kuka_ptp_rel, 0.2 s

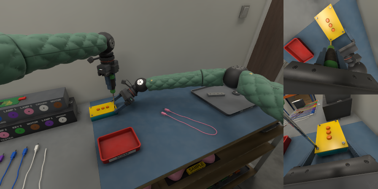R joints 91 35 -99 86 -38 34 -61, 912 23 32, 13 87 -47, 99 -15 0, 100. L joints 117 22 -110 81 115 -85 89, 871 31 188, 0 0 -100, 58 -82 0, 29. Torso joints 456. Base. Camera 267 210 487, 74 -44 -51, -53 -85 -4

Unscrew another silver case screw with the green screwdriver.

R: PTP_REL {A1 0.05, A2 0.01, A3 -0.01, A4 0.03, A5 0.00, A6 0.01, A7 0.04}
R: GRIP(87.6)
L: PTP_REL {A1 -1.64, A2 0.64, A3 2.71, A4 0.00, A5 -1.69, A6 -1.94, A7 -23.47}
L: GRIP(10.4)
